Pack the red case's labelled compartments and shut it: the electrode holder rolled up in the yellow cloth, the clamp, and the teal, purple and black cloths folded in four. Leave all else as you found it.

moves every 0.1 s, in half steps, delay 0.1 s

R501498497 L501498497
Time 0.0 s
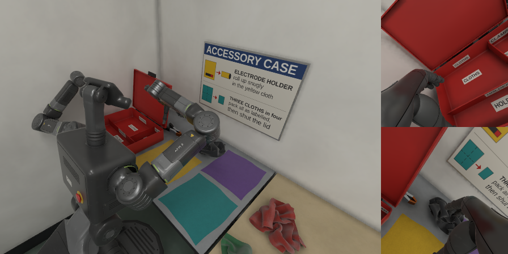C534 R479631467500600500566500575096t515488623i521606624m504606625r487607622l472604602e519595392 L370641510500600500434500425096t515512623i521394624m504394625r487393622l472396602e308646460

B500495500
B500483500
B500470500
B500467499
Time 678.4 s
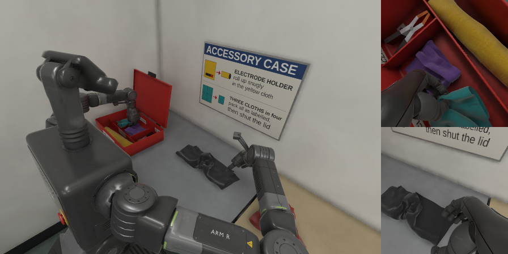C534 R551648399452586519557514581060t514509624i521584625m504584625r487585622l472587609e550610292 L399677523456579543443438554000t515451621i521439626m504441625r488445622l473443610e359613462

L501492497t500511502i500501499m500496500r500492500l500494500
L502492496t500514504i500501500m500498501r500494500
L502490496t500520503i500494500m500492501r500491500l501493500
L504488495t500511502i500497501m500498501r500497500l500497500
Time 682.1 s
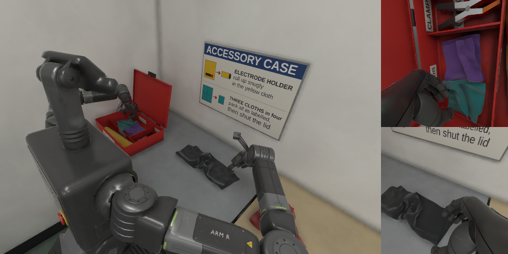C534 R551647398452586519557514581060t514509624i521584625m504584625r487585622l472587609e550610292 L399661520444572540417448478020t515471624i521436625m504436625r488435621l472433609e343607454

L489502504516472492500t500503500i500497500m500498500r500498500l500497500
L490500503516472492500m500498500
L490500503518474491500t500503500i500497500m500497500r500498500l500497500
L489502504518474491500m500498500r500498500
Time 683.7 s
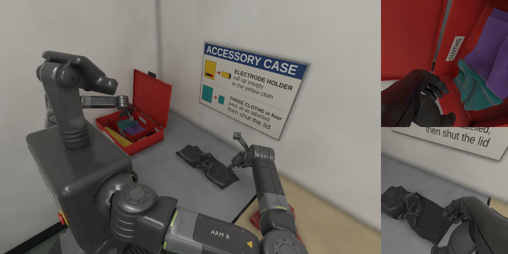C534 R551647398452586519557514581060t514509624i521584625m504584625r487585622l472587609e550610292 L392664523437572530445486418038t515479624i521427625m504427626r488426621l472424609e341609453

L497502502502500499500
L495504503
L493506504502500496500
L491506505
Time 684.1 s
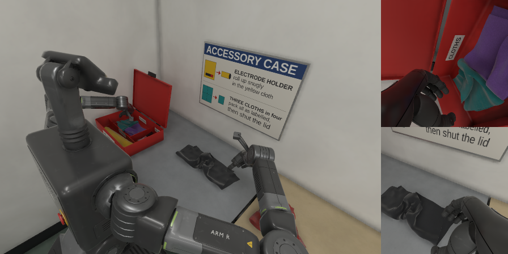C534 R551647398452586519557514581060t514509624i521584625m504584625r487585622l472587609e550610292 L391665524438572531445488418038t515480624i521427625m504427626r488426621l472424609e340609452

L491506505502502496500
L493504504
L493504504502502496500
L493506504
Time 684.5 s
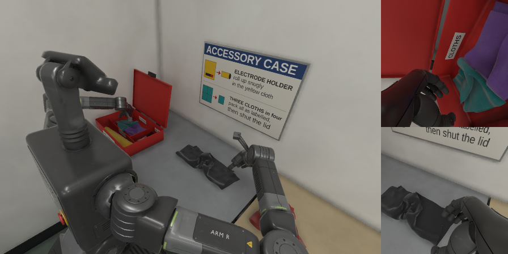C534 R551647398452586519557514581060t514509624i521584625m504584625r487585622l472587609e550610292 L390666526440573532444490418038t515480624i521427625m504427626r488426621l472424609e339609452

L493506504503500498500
L494506506502500496500
L494506506502502496500
L493506504
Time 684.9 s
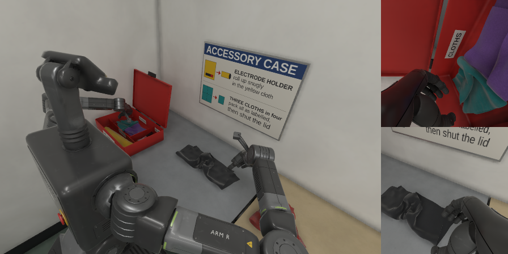C534 R551647398452586519557514581060t514509624i521584625m504584625r487585622l472587609e550610292 L388668527442574534443492418038t515480624i521427625m504427626r488426621l472424609e338609451

L493504504503500498500
L493504504502500496500
L493506504502502496500
L493506504
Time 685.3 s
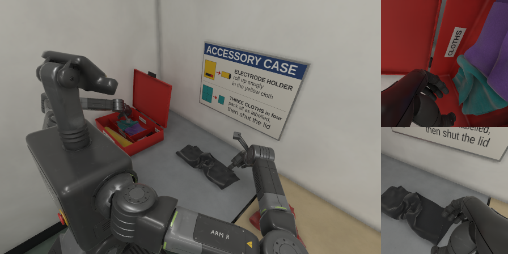C534 R551647398452586519557514581060t514509624i521584625m504584625r487585622l472587609e550610292 L387670528444574536442495419038t515480624i521427625m504427626r488426621l472424609e337609450

L493504504502500496500
L494504506502500496500
L492506507502502496500
L493506504
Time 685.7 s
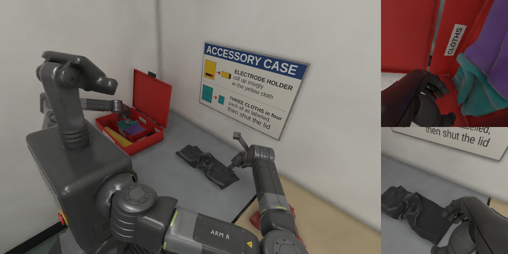C534 R551647398452586519557514581060t514509624i521584625m504584625r487585622l472587609e550610292 L386672530445575537442497419038t515480624i521427625m504427626r488426621l472424609e336609450

L493506504503502498500
L496506505
L495506503502500496500
L495506503
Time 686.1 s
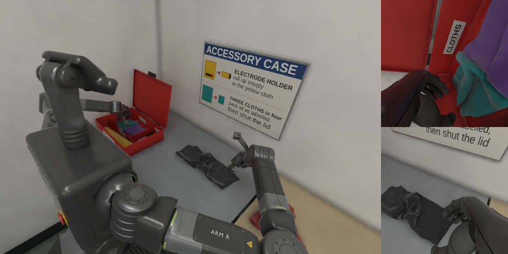C534 R551647398452586519557514581060t514509624i521584625m504584625r487585622l472587609e550610292 L384673531447575539441500420038t515480624i521427625m504427626r488426621l472424609e336609449

L493506504501500497500
L493506504501502497500
L493506504502502496500
L493508504
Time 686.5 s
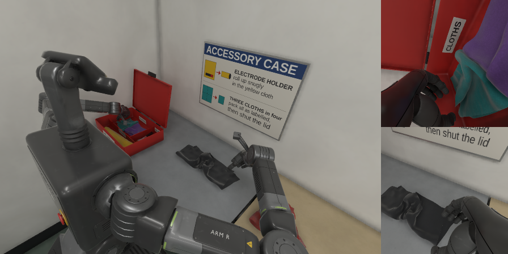C534 R551647398452586519557514581060t514509624i521584625m504584625r487585622l472587609e550610292 L383675532449576540440502420038t515480624i521427625m504427626r488426621l472424609e335609449

L495508503502500499500
L498508504
L498508504
L498508501
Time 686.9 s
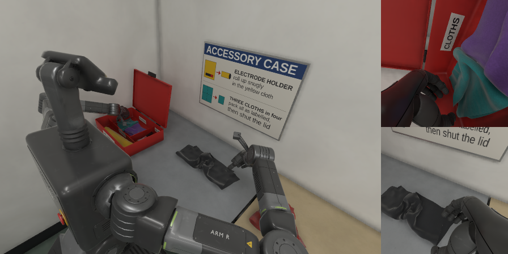C534 R551647398452586519557514581060t514509624i521584625m504584625r487585622l472587609e550610292 L382677533450576540440503420038t515480624i521427625m504427626r488426621l472424609e335609449

L498508501
L498508501
L498508501
L497508502
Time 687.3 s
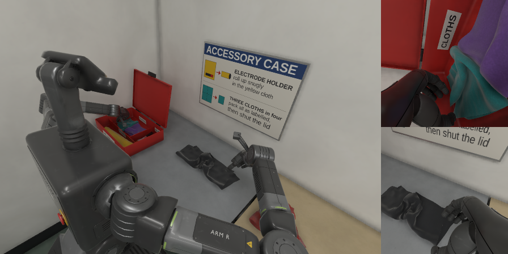C534 R551647398452586519557514581060t514509624i521584625m504584625r487585622l472587609e550610292 L382680534450576540440503420038t515480624i521427625m504427626r488426621l472424609e336610449

L498508504
L498508504
L498510501
L497510499
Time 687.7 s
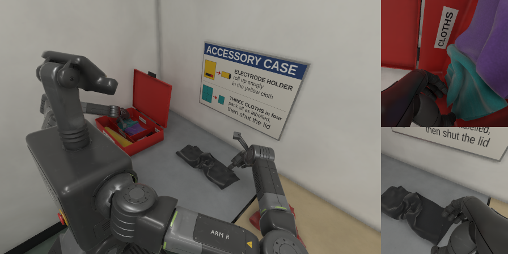C534 R551647399452586519557514581060t514509624i521584625m504584625r487585622l472587609e550610292 L381682535450576540440503420038t515480624i521427625m504427626r488426621l472424609e337611450

L497508499
hold
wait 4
L501498502
Le505496504
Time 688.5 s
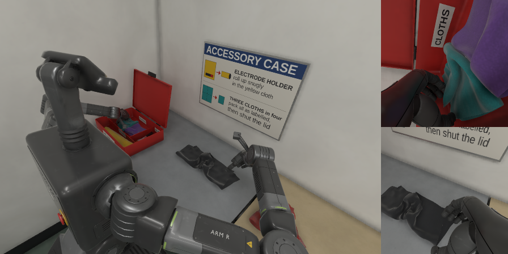C534 R551647398452586519557514581060t514509624i521584625m504584625r487585622l472587609e550610292 L381684535450576540440503420038t515480624i521427625m504427626r488426621l472424609e337611450

hold
hold
L501498497
hold
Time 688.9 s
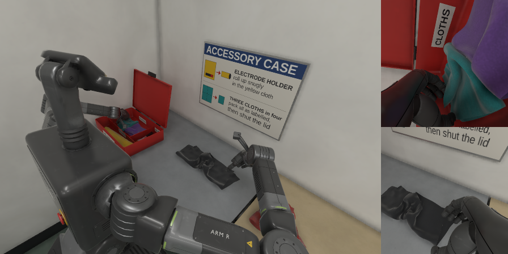C534 R551648398452586519557514581060t514509624i521584625m504584625r487585622l472587609e550610292 L381684535450576540440503420038t515480624i521427625m504427626r488426621l472424609e338611450

Lt500496500i500504500m500504500r500504500l500504500
Lt501493499m500502499r500507500l500507500
L502494499t501485497i499507499m500504499
Lt502479494i499510497m500506498r500505500l500505500
L499494498i500509498r500503500
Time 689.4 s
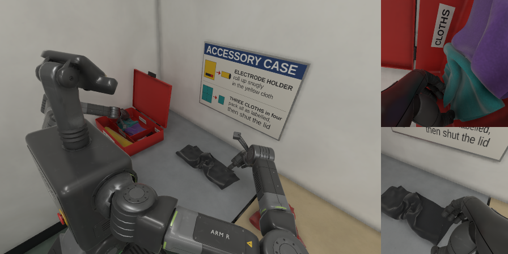C534 R551647399452586519557514581060t514509624i521584625m504584625r487585622l472587609e550610292 L381683535450576540440503420027t515472623i521432625m504430625r488432621l472430609e338611450

L499496498t501491497i500506498m500505499r500503500l500503500
Lt499514505i500494502m500498502r500501500l501501500
Lt498512506i500498503m500501502r500502500l501502500
Li500499502m500502501
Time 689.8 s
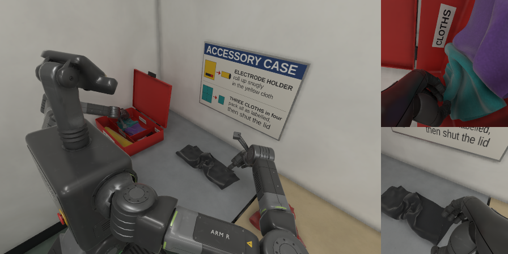C534 R551647398452586519557514581060t514509624i521584625m504584625r487585622l472587609e550610292 L381683535450576540440503420013t516464622i521437624m504434625r488436621l472434609e337610450

Lt500496499i500503499m500502499r500504500l500504500
Lt500500499i500501500m500502500r500503500
Lt500499500i500501500r500501500l500501500
Lt500500501i500503501m500504501r500502500l500502500
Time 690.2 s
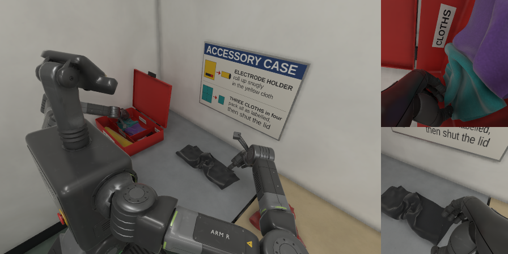C534 R551647399452586519557514581060t514509624i521584625m504584625r487585622l472587609e550610292 L381683535450576540440503420014t515466623i521438625m504437625r488439621l473437609e337610450

Lt500501501i500501500m501500500r500503500l500503500
Lt500494498i500504499m500502499r500505500l500505500
Lt501486495i500508497m500505498r500505500l500505500
Lt502481493i500511496m500507498
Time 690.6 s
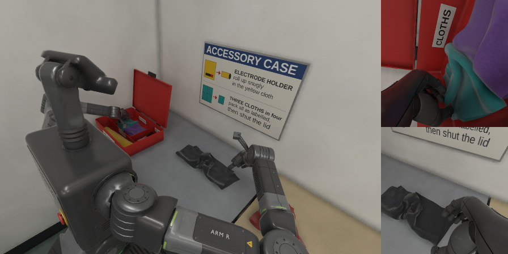C534 R551647398452586519557514581060t514509624i521584625m504584625r487585622l472587609e550610292 L381683535450576540440503420009t515464623i521442625m504439625r488443621l472441609e337610450

hold
Lm500502499
Li499507498
Lr500501500l500501500
Lt501490496m500501500
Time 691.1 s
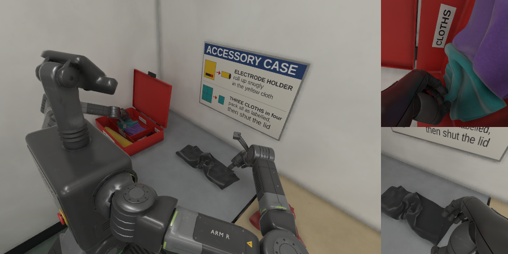C534 R551647398452586519557514581060t514509624i521584625m504584625r487585622l472587609e550610292 L381683535450576540440503420000t515456621i521444624m504445623r488446621l472444609e337610450

Li500508497l500501500
Li500509497r500501500l500501500
Lt502490496m500501500
hold
Lr500501500l500501500
Lt502489496m500502500
hold
L502494499
L503488498i499510496r500501500l500501500
L507480496t502489495m500502499
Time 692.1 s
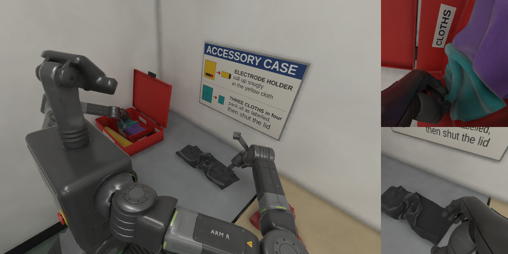C534 R551647399452586519557514581060t514509624i521584625m504584625r487585622l472587609e550610292 L381683535450576540440503420000t515455621i522444625m504446624r488448621l472446609e337610450

L510474497
L512470497
L515468498
L515470498
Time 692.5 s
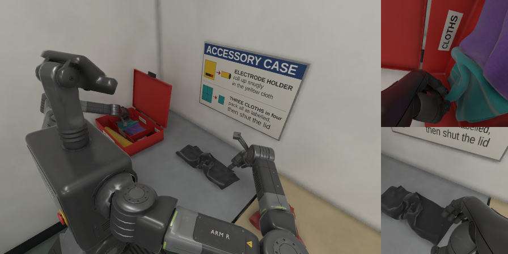C534 R551647398452586519557514581060t514509624i521584625m504584625r487585622l472587609e550610292 L383678535450576540440503420000t515455621i522444625m504447624r488449621l472447609e337609450

hold
hold
L499498498
hold
Rt501500500
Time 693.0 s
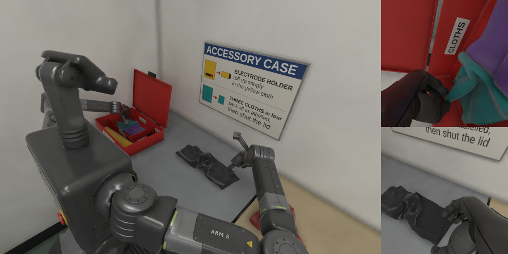C534 R551647399452586519557514581060t515509624i521584625m504584625r487585622l472587609e550610292 L385675535450576540440503420000t515455621i522444625m504447624r488449621l472447609e337609450

R499498498 L501488497501500497500
R497496499503500501500t500501500i500499500m500499500r500499500l500499500 L502476496500500496500
R496494498504500500500t500501500 L503460498498502492500
R495494499506500499500t500502500 L505448497497502490500
R493492500506500499500t500504500i500498500r500499500l500499500 L504436495496500489500
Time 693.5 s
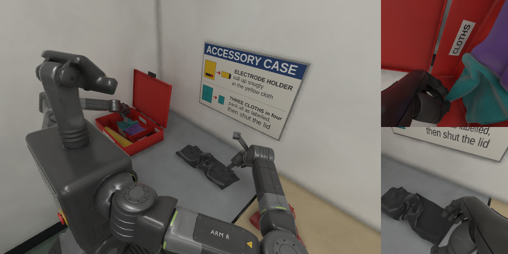C534 R551647399452585520557513581059t515510624i521583625m504584625r487584622l472586609e550610290 L385670535453579540439504421000t515455621i522444625m504447624r488449621l472447609e335607448

R492492498507500500500t500501500i500499500l501500500 L504432495496500489500
R492492498507500500500t500502500i500498500m500499500r500498500l500499500 L504430495497502488500
R493492500507502500500r500499500 L504430495497502488500
R491492501507502500500t500502500r500498500l500498500 L504430495496502486500
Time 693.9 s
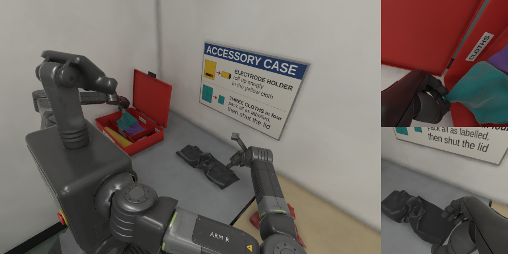C534 R549645399453585525557508582055t515512624i521582625m504583625r487583622l473585609e549610289 L386656534460583538440508421000t515455621i522444625m504447624r488449621l472447609e331603445

R490492499507500500500t499500500r500499500l500500499 L504430495496502486500
R490492499509500499500t500502500i500499500r500498500l500499500 L504430495499504487500
R490492499509500499500t500506500i500496500m500498500l500498500 L504430495499504487500
R490494499507500500500t500501500i500498500m500497500 L504428495501504486500
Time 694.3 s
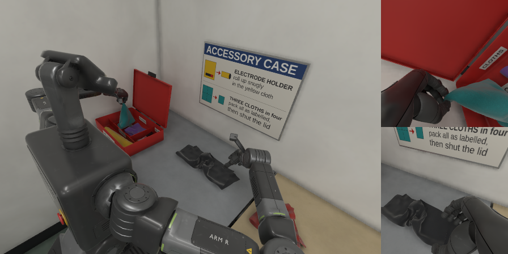C534 R547644399453583529558504582054t515513624i521581625m504583625r487582622l472584609e549610287 L387644533468587537439511422000t515455621i522444625m504447624r488449621l472447609e329602444

R490494499507500500500t500504500i500497500m500498500 L503430493501504486500t502489496
R490494499507500500500t500498500i500501500m500498500 L503430493501506486500
R490494499505500501500r500499500 L504430495499506487500
R491494501507500503500i500501500 L504430495501504486500i498511496
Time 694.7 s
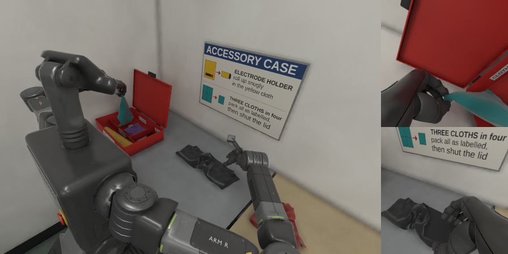C534 R545643400453581534558500582048t515516624i521579625m504580625r487581622l473582609e548610285 L388628532480590538437518424000t515455622i522444625m504447624r488449621l472447609e327600441

R489494502507498503500 L506432494501504486500t502489495r500501500
R488494500508498505500 L503432493502504487500
R488494500 L503430493502506487500l500501500
R490496499505500504500 L505432492501506486500
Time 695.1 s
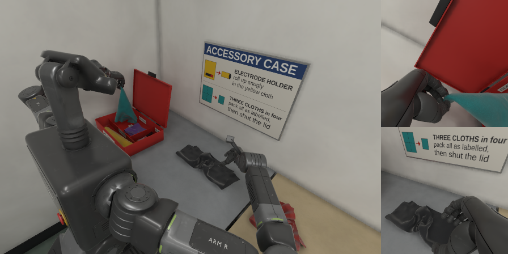C534 R542642400451579537557497582049t515515624i521579625m504579625r487580622l473582609e548610284 L389616531489591539437524426000t515455622i521444625m504447624r488449621l472447609e327599441

R488494500507498503500 L508432490501506486500
R487496498508498505500 L513436487499506487500
R488494500508498505500 L517438482499506487500
R488496500507500503500 L522442478499508487500
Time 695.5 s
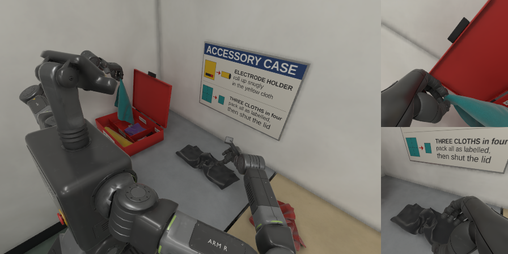C534 R540641400449576539556495583049t515515624i521579625m504579625r487580622l473582609e547611282 L391602529500592540437531429000t515455622i521444625m504447624r488450621l472448609e328599442

R487496501507500503500i500499500r500499500 L526444473499508487500
R486496499507498503500 L528446469499510487500
R487496498508498505500 L530448468499510487500
R488496500 L531450467497510488500
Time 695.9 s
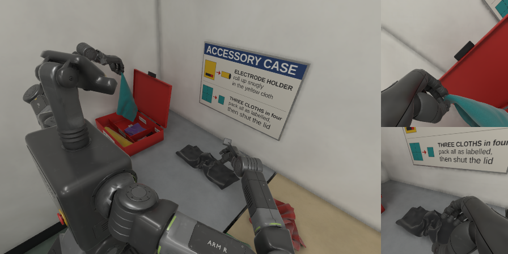C534 R536640401446573543556492583049t515515624i521578625m504579625r487579622l473582609e547611281 L397589523512591538436537433000t515455622i521444625m504447624r488450621l472448609e331599445

R488496500505500504500 L533452466497510488500
R491496501505498504500 L523466477499506491500
L510484489
hold
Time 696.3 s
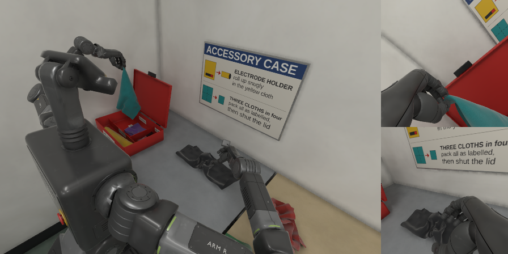C534 R534639401444570545555491583049t515515624i521578625m504579625r487579622l473582609e546611280 L403581518521591537435541436000t515455622i521444625m504447624r488450621l472448609e333599447

hold
hold
hold
R502500499 L502500499
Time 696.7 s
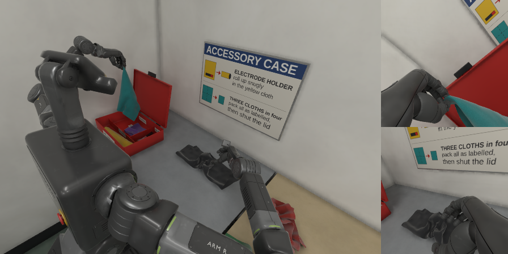C534 R534639401444569545555491583049t515515624i521578625m504579625r487579622l473582609e546611280 L403581518521591537435541436000t515455622i521444625m504447624r488450621l472448609e333599447

R503502498
hold
hold
R502498499
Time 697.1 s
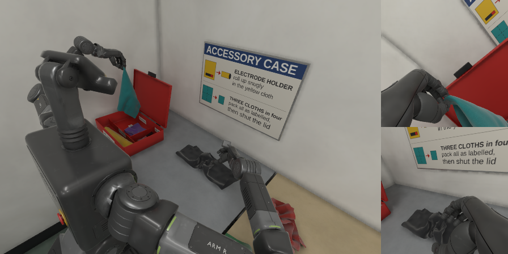C534 R534639401444569545555491583049t515515624i521578625m504579625r487579622l473582609e546611280 L403582518521591537435541436000t515455622i521444625m504447624r488450621l472448609e333599446

R500498500m500499500l500499500 L506496494499502498500
R496496500503500501500t500501500 L518486480500504496500
R488496500507500503500 L533478466499506494500
R487496498507500503500 L541478456497506495500
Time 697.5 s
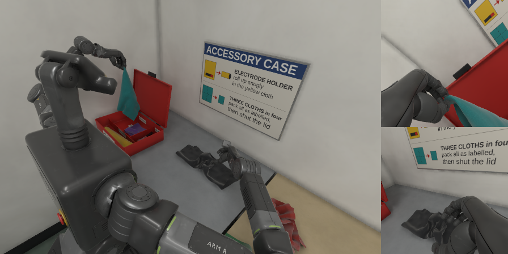C534 R534639401444569545555491583049t515515624i521578625m504579625r487579622l472581609e546611280 L404581516523590536435542437000t515455622i521444625m504447624r488450621l472448609e333599447

R487496498507498503500 L545486454497504495500
R487496501507498503500 L546494452496504498500
R487496501508498505500 L547498451496504498500
R487496501 L547498451496504498500
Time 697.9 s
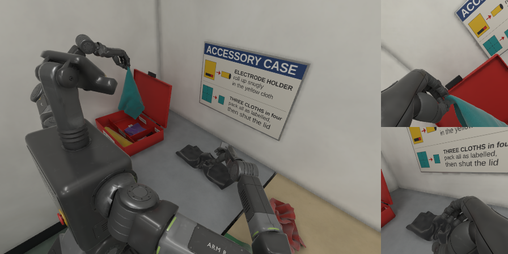C534 R530638401441565548555488583048t515515624i521578625m504578625r487579622l472581609e546612279 L414578506527590533434542438000t515455622i521444625m504447624r488450621l472448609e335598449

R487496501505500504500 L546498452495504496500
R487496501508498505500 L546496452
R486496499508498505500 L546498452498504497500
R487496498507498503500 L547498451496504498500
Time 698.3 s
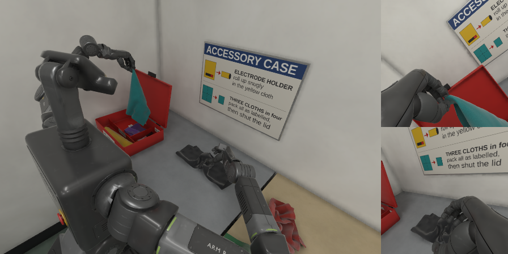C534 R528638402439562550554486583048t515515624i521578625m504578625r487579622l472581609e546612279 L423578497530591530434542439000t515455622i521444625m504447624r488450621l472448609e338598451

R487496501507500503500 L548498452496504498500
R487496501507500503500i500499500m500499500r500499500l500499500 L548498452496504498500
R487496501505498504500 L547500451496504498500e525492518
R487496501507498503500 L547500451495504496500
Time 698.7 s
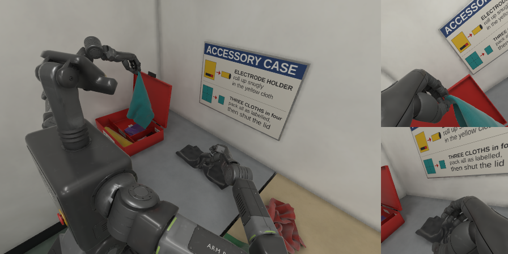C534 R525637402438558553554483582048t515516624i521578625m504578625r487579622l472581609e545613278 L432578487532591528433542439000t515455622i521444625m504447624r488450621l472448609e343598455

R487494501508498505500 L546498452
R486496499507498503500 L547498451496504498500
R487496501507500503500 L547498451496504498500
R487496501505500504500t500501500 L547500451496504498500
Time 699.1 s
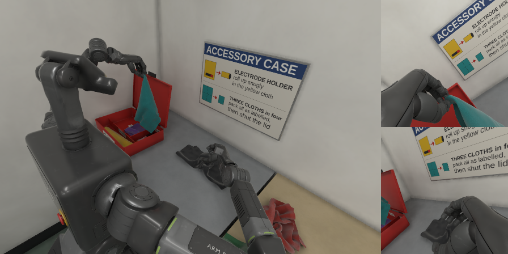C534 R521636402435553555553480582047t515516624i521578625m504577625r487578622l472580609e545614278 L444578475535591524432542440000t515455622i521444625m504447624r488450621l472448609e352596460

R486496499505498504500 L546500452498504497500
R486494499507498503500 L544504453497504495500
R485494502507498503500 L544508453495504496500
R485496502508500505500 L544512453495502496500
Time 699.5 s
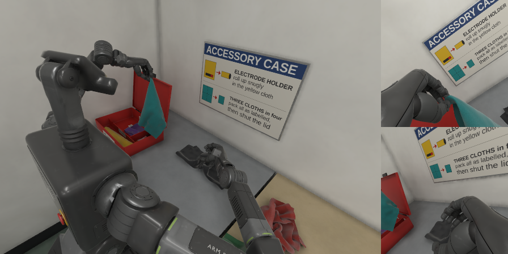C534 R519635402434549556553478582046t515516624i521578625m504577625r487578622l472580609e545614278 L453579465538590521432543441000t515455622i521444625m504447624r488450621l472448609e361595463

R485496502508500505500 L544514453495502496500
R486496499507498503500 L544516453496502498500e539492511
R486496499507498503500 L542516454496504498500
R487496501507498503500 L539516456495504496500
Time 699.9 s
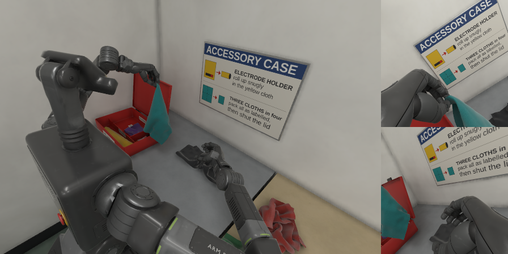C534 R516634403432545558553476581046t515516624i521578625m504577625r487578622l472580609e545615278 L463582455541590517432542441000t514455622i521444625m504447624r488450621l472448609e370593465

R487496501 L534516463
R489496502504500502500 L526512470498502497500
R491496501 L520506479
R496498500501500502500 L509502488
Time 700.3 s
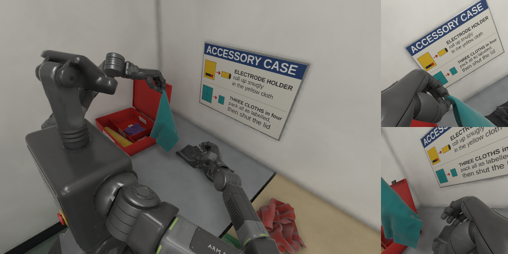C534 R513634403431541559553474581046t515516624i521578625m504577625r487578622l472580609e545616278 L469585448543589515432543441000t514455622i521444625m504447624r488450621l472448609e377593467

hold
hold
hold
hold
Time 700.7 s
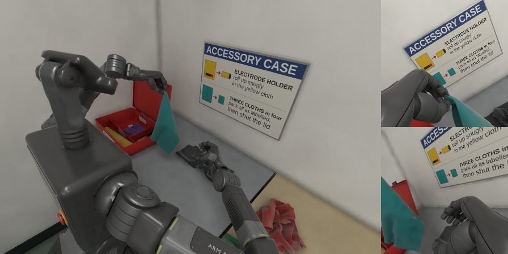C534 R513633403430541559553474581046t515516624i521578625m504577625r487578622l472580609e545616279 L470585447543589515432543441000t514455622i521444625m504447624r488450621l472448609e378593467

hold
R497498499 L497498502
hold
hold
